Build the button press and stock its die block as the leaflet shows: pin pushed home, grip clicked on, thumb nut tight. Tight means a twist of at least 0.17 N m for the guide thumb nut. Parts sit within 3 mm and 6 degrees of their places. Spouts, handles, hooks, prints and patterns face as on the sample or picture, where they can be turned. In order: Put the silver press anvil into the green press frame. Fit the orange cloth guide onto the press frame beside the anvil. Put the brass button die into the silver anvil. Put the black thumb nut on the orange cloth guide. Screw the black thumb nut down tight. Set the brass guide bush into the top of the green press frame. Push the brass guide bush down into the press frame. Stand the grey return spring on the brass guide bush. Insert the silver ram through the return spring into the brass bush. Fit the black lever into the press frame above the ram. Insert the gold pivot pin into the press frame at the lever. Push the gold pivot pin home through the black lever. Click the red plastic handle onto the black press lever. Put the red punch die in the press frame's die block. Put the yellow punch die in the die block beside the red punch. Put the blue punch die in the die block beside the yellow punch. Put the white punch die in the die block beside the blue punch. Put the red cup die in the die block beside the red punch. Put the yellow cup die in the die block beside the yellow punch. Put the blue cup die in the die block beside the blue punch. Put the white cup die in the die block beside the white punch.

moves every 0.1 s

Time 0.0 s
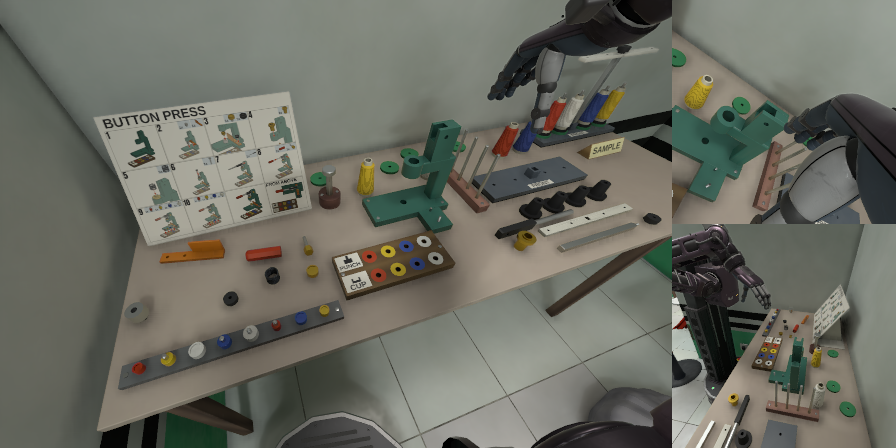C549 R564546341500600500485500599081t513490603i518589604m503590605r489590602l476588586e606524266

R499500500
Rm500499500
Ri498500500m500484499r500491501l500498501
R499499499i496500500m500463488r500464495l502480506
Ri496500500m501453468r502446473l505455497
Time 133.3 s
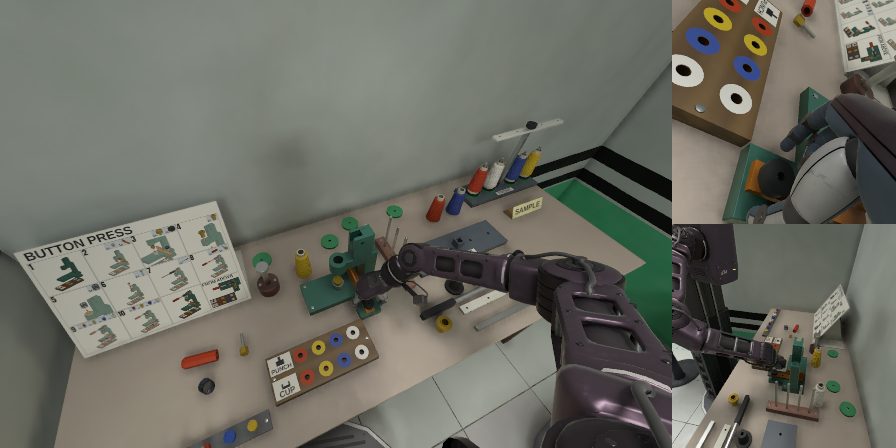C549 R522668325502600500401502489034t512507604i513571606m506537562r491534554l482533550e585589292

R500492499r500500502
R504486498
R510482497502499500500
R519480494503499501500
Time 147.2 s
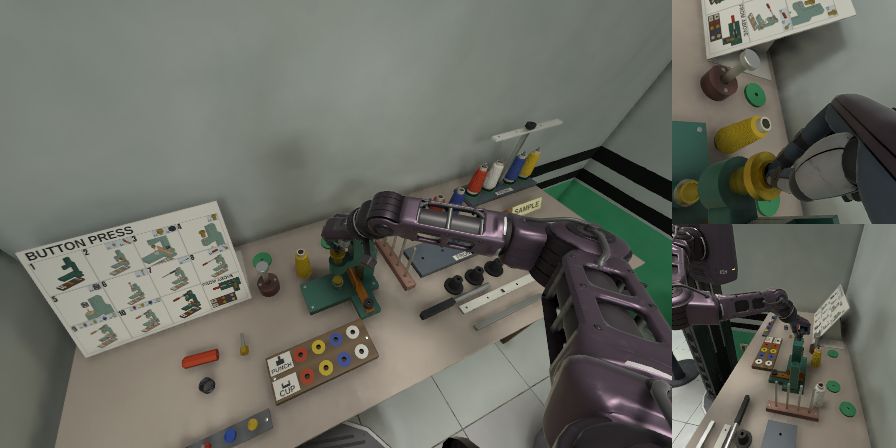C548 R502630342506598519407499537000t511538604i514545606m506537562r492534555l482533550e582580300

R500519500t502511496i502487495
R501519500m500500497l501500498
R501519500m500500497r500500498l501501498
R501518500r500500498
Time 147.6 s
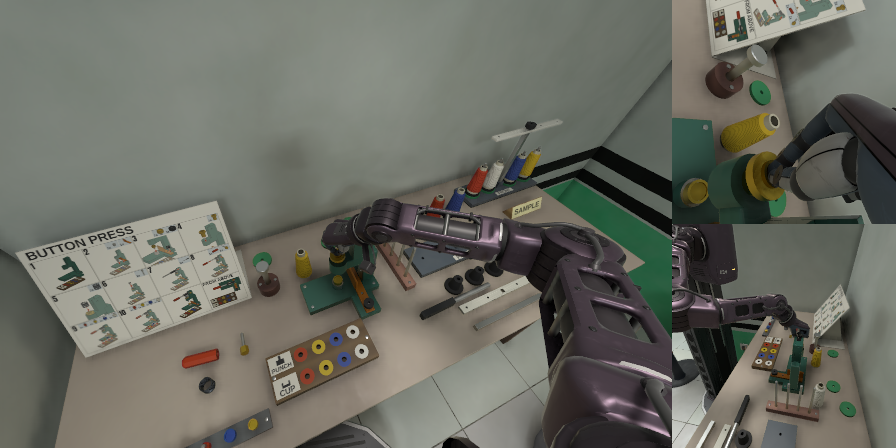C548 R503634342506598518407499537000t511539603i514544606m506537558r492534552l483533547e582582300

R500516501m500500497r500500498l500500498
R500514501r500500498l500500498
Rm500500498r500500498
Rm500500498r500500498l500500498
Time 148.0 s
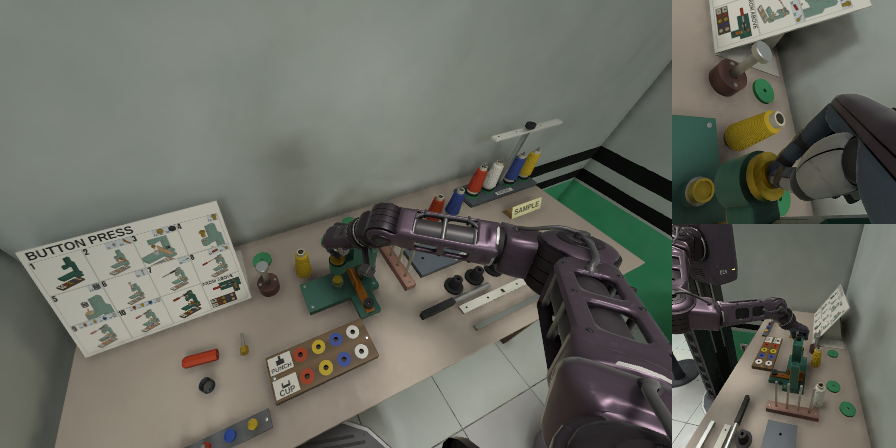C548 R502636342506598518407499536000t510539604i514544605m506537555r492534550l482533545e581583300

Rl500501498
Rm500501498r499501499
hold
R500508501r500501499l500501499
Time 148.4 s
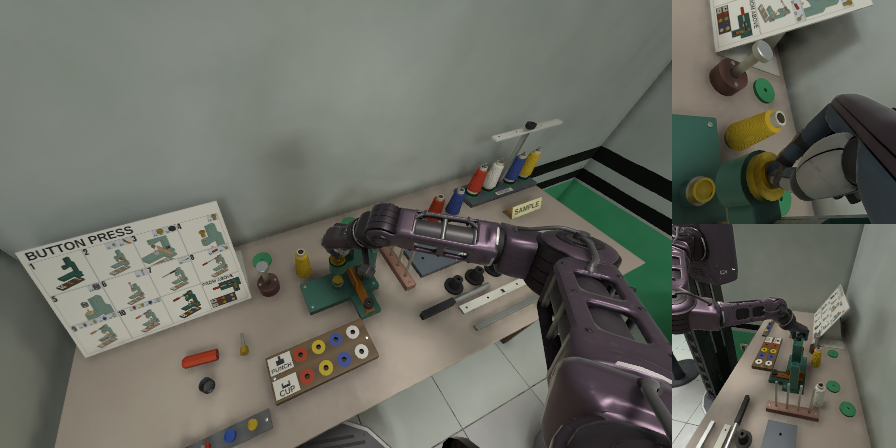C548 R503637342506598518407499537000t510539604i514543605m506538553r492534548l482534543e581583300

R500510501r500501499
R500512501
R500514501i502488495r500501499
R500516501
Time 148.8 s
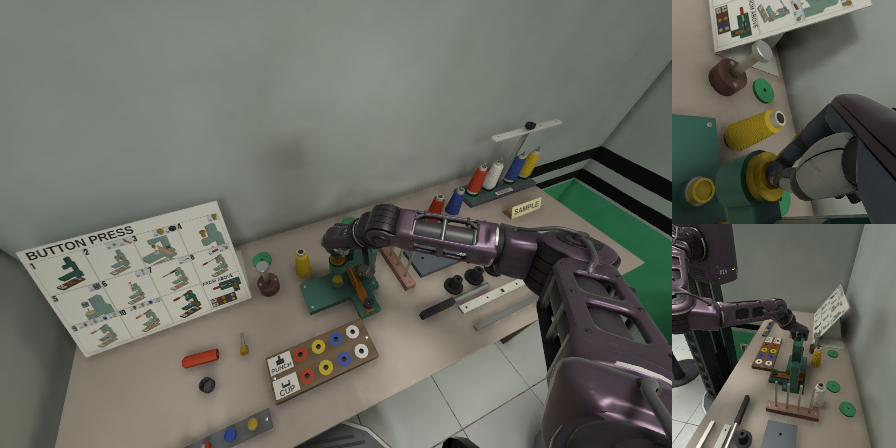C548 R502637342505598519407498537000t510538604i514543605m506538553r492535547l482535542e581583300

R500517501
hold
hold
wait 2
R499511501
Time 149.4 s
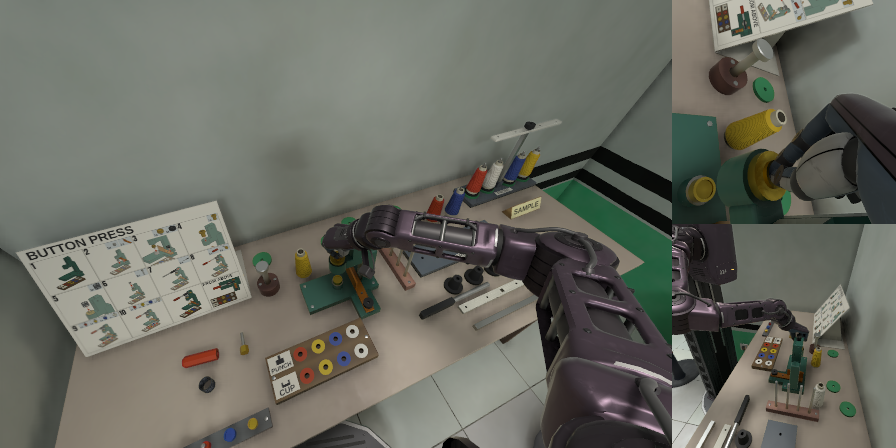C548 R502637343506598519407498537000t510539603i514543605m506538553r492536547l482535542e581584300

R499507501
R499499501
R499492501
R499484501
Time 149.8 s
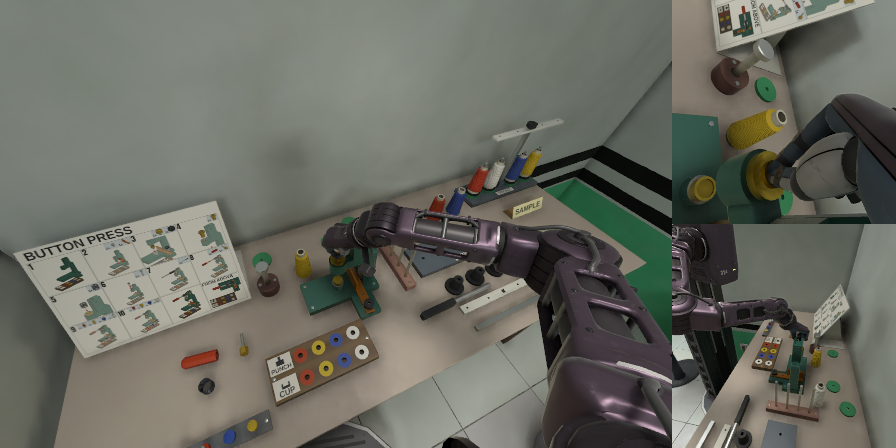C549 R503635341507598518407500537000t510538604i514544606m506538553r492536547l482535542e581582299

R499479500
R499483498r499501500
R499488499
R499493499
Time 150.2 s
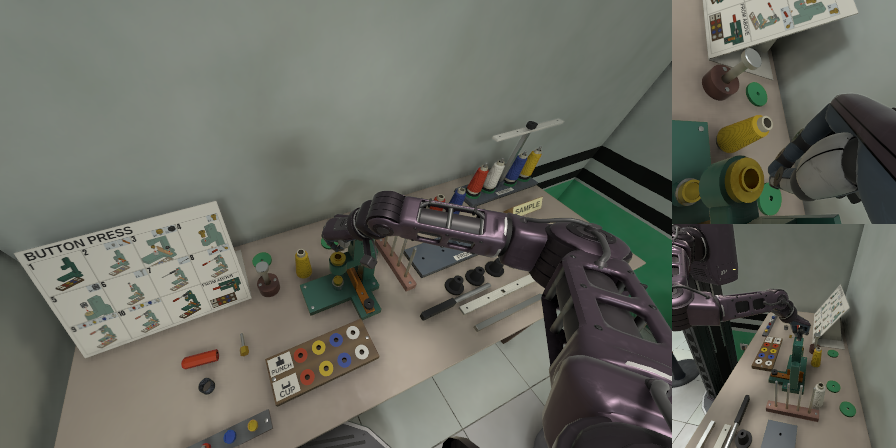C549 R503629341507598518407500537000t509538604i514544605m506538553r491536547l482535542e582579300

hold
hold
hold
R496500496500498500500t504508497i502491496m500500501r500500501l500500501
R492499492501496499500t503494500i500504500m500499504l501499503
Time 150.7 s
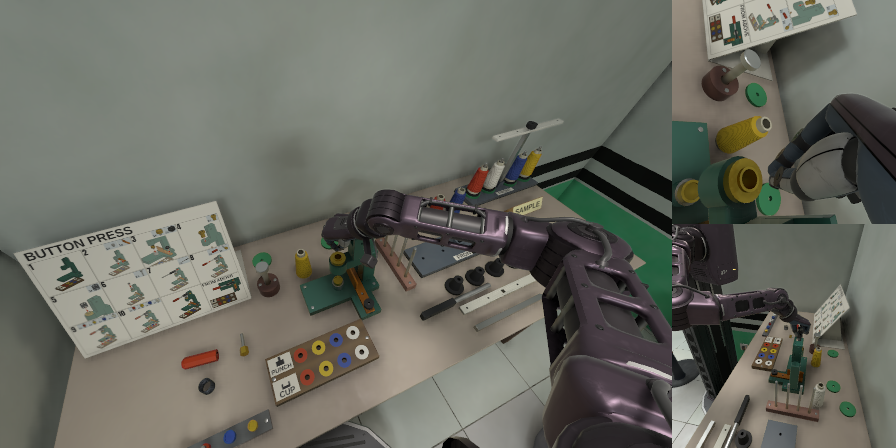C549 R503629341506598518407500536000t509538604i514544605m506538553r491536547l482535543e582579300

R486497485502493499500t503478501i499519501m500499507r500499504l501498506
R480496479502490499500t502474500i498523500m499501506r500498504l500499504
R474497472503486500500i499519500m499500505e491499506
R470498468503484500500m500499503r500500502l500500501
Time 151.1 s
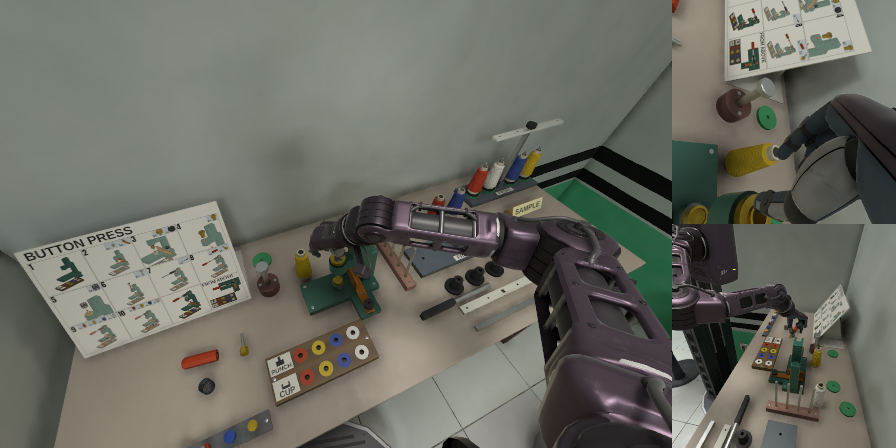C549 R495628333505598521403500523024t512515604i513564606m505538560r491534551l482533547e579579301

R467498464503484499500t500496500m500499502r500500502l500500501
R466499464503484499500m500500501l500500501
R469499467503485500500t501500501i500499500r500500502l500500501
R473500471502487500500l501500501
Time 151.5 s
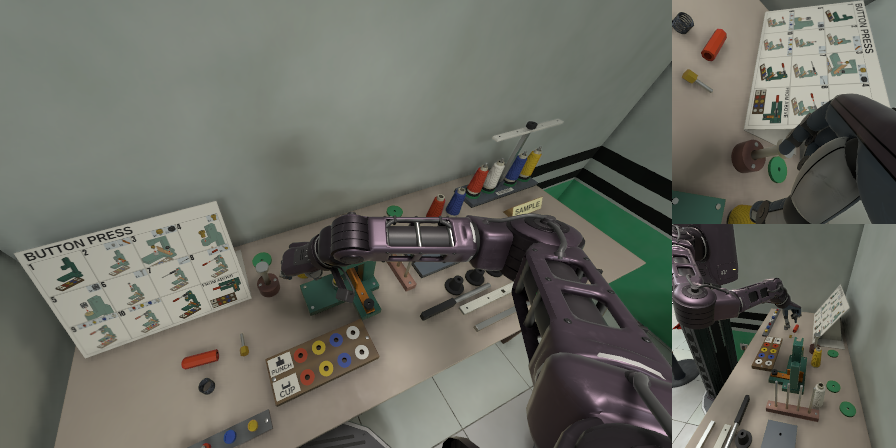C549 R482627320500596526400500501029t512511604i513567606m505537562r491535553l481533548e572581305

R480500479502491500500
R487500486501494500500r500500501l501500501
R493500493
Rr500499501
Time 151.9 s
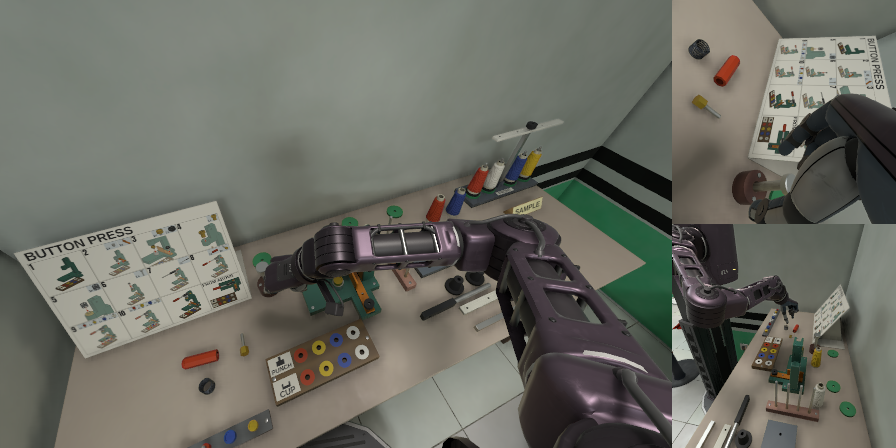C549 R477627314497596528400500491028t513512605i513566606m505537562r491535555l482533550e567583306

R499500499
hold
hold
B499504500
B496515500
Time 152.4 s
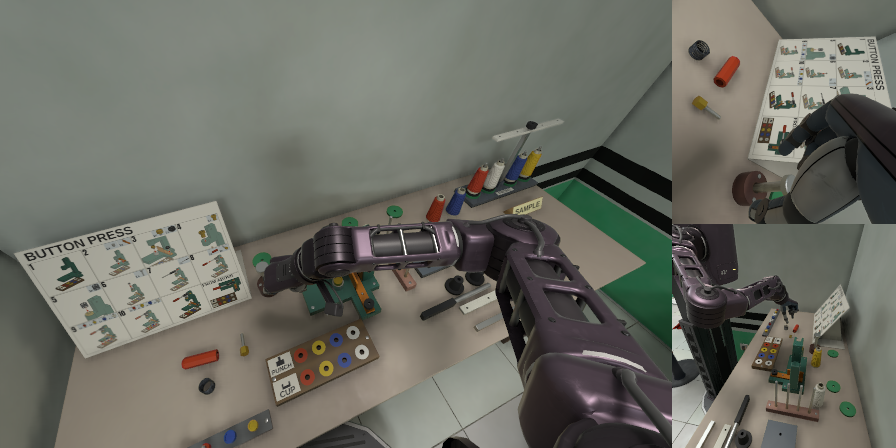C549 R476627313497596528400500491028t513512605i513566606m505537562r491534555l482533550e566583306

B491530501
B487543501
R494499496 B485551501
B485554501
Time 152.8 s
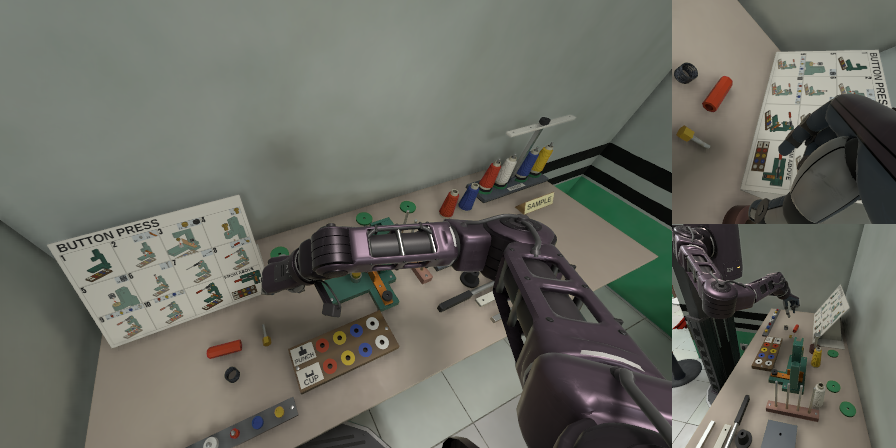C549 R476627313497596528400500491028t513512605i513566606m505537562r491534555l482533550e565583306

B486549501
B489538500
B492524500
B497509500
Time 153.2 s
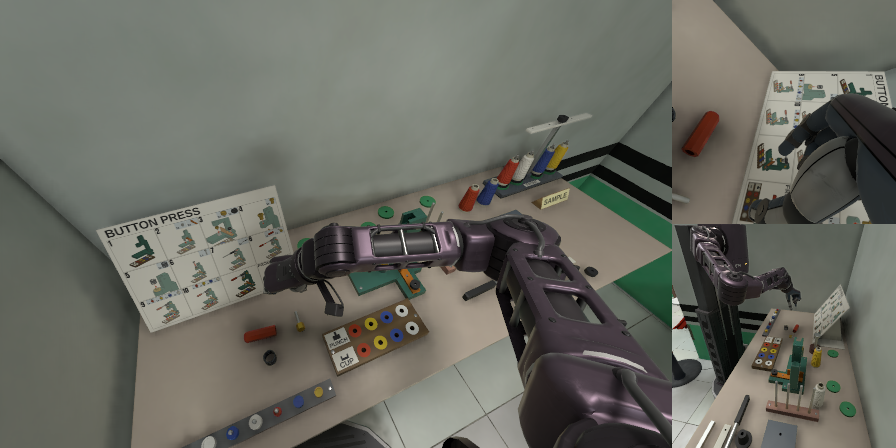C548 R477627314498596528400500491028t513512605i513566606m505537562r491534555l482533550e569583307

hold
hold
hold
hold
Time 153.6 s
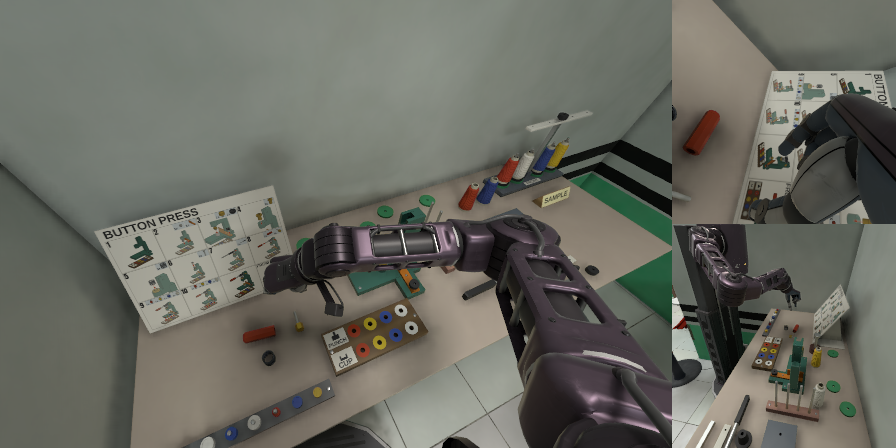C549 R476627313497596528400500491028t513512605i513566606m505537562r491534555l482533550e566583306

hold
hold
hold
hold
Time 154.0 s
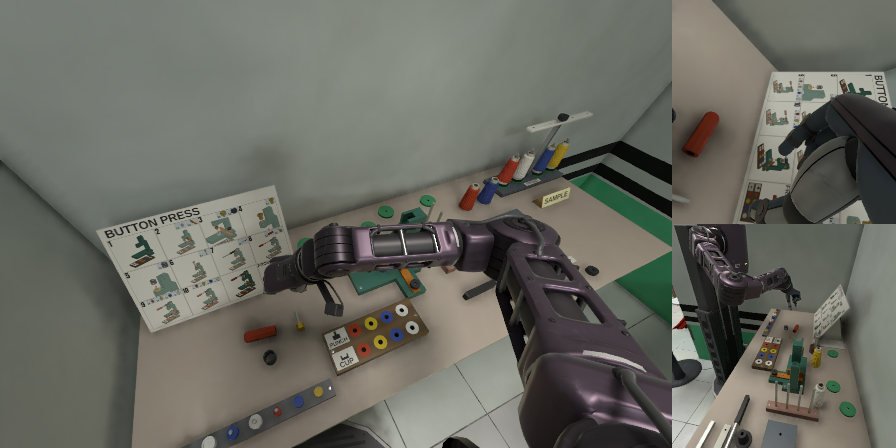C549 R477627313497596528400500491028t513512605i513566606m505537562r491534555l482533550e567583306

hold
hold
R499500499
R499505499e501505500
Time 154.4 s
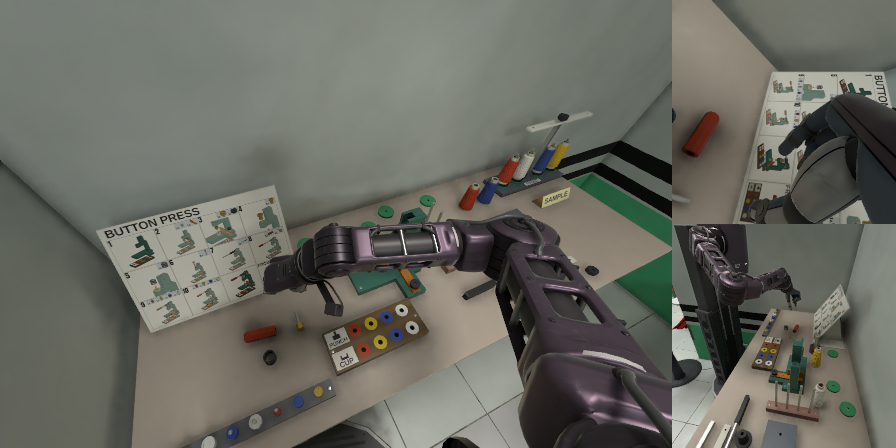C549 R477627313497596528400500491028t513512605i513566606m505537562r491534555l482533550e567583306

R499512499e500512500
R499520499e500520500
R499526500e500525499
R499528499e500526499
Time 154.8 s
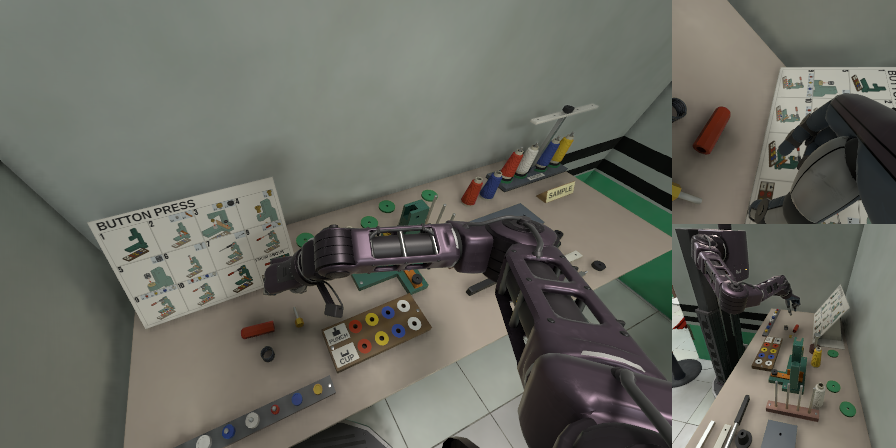C549 R477629313497596528400500491028t513512605i513566606m505537562r491534555l482533550e567582306

R499525499e500524499
R499522499e500522500
R499521499e501521500
R500520499e501521500
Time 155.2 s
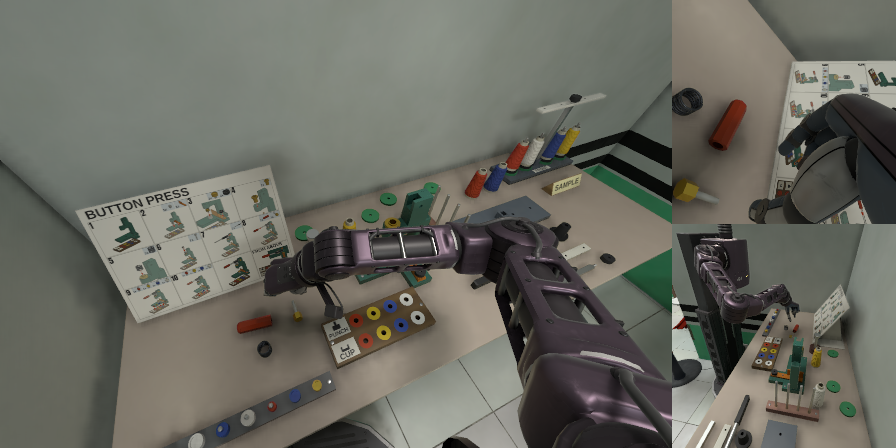C549 R477629313497596528400500491028t513512605i513566606m505537562r491534555l482533550e567583306

R500521499e501522500
R499519500e500521501
R499513500e500516502
R499505499
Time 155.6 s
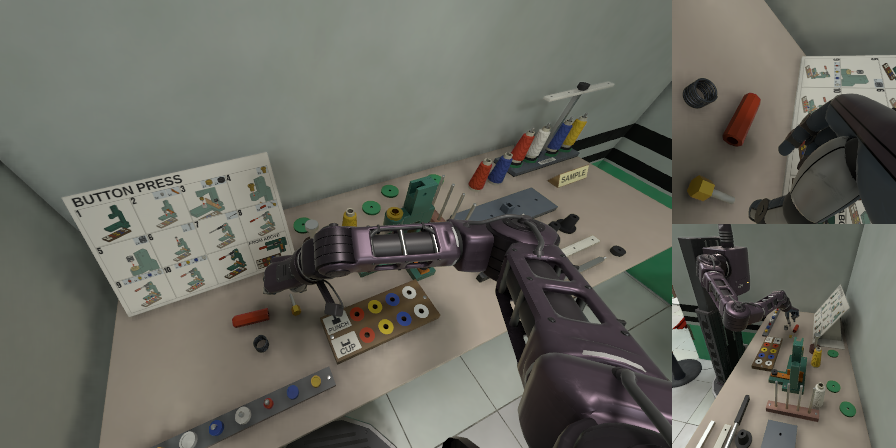C549 R477627313497596528400500491028t513512605i513566606m505537562r491534555l482533550e567582306

hold
hold
R499501499
hold
hold
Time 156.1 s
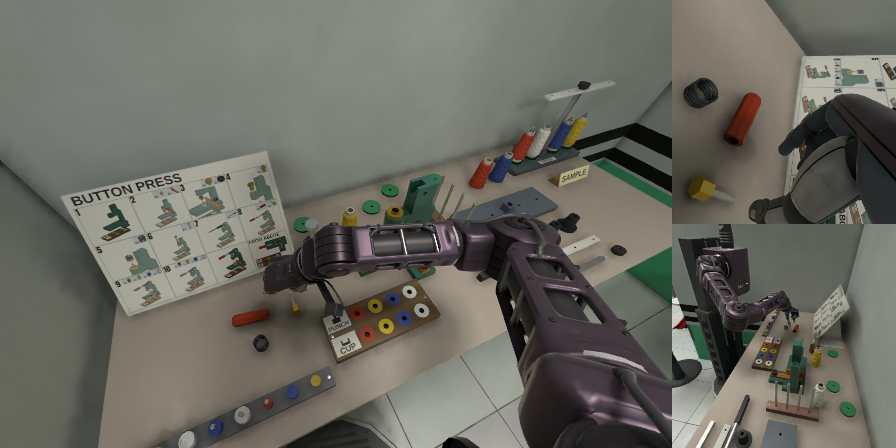C549 R477627313497596528400500491028t513512605i513566606m505537562r491534555l482533550e567583306

R497500495500499500500
R495500490501497500500
R490500481501494500500
R486501473502491500500
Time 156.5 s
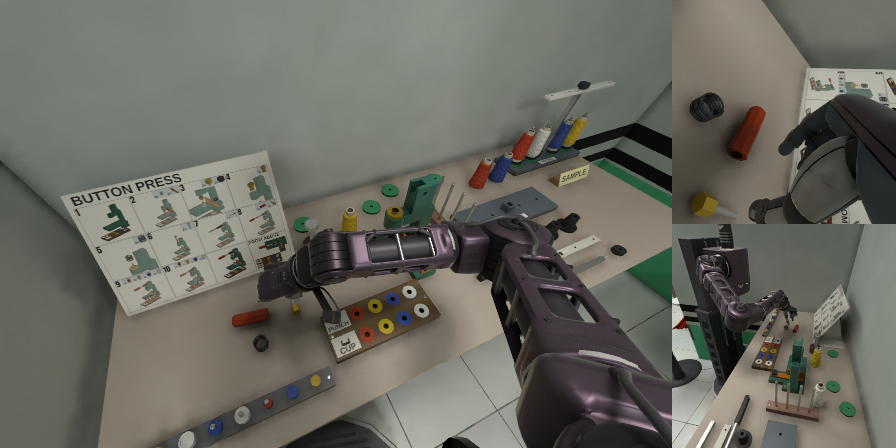C549 R474627308495596529401500485028t513512605i513566606m505537562r491534555l482533550e565584307

R483502466503488500500
R481502461503486501500
R481506463503486501500
R484512470502488500500
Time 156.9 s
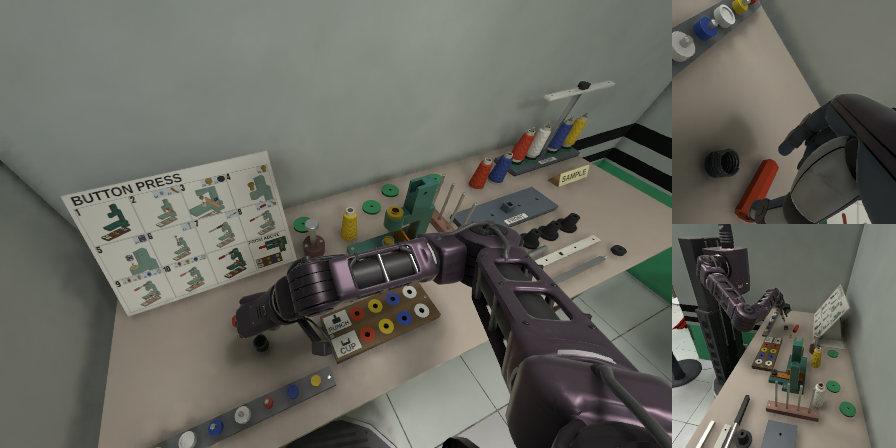C549 R467629294489594531406500467028t513512605i513566606m505537562r491534555l482533550e558587307

R488516480502491500500
R492518490501494500500
R495517496
R497514500
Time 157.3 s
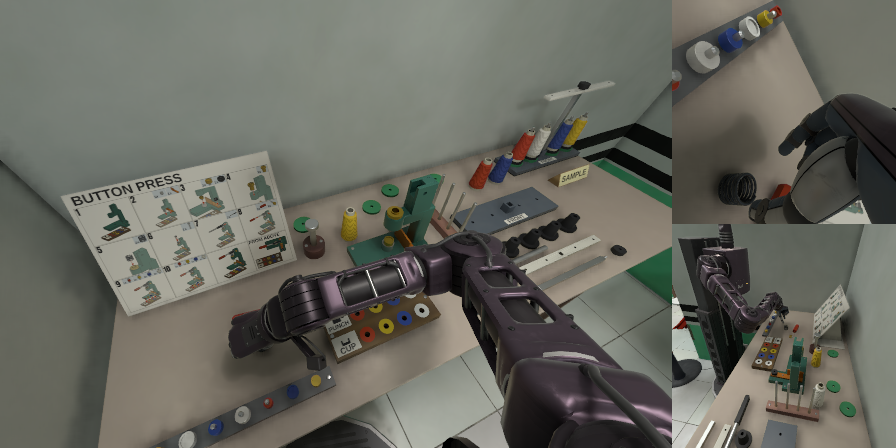C549 R464636290487594532408500460028t513512605i513566606m505537562r491534555l482533550e554592306

R498508501
hold
hold
R499503500
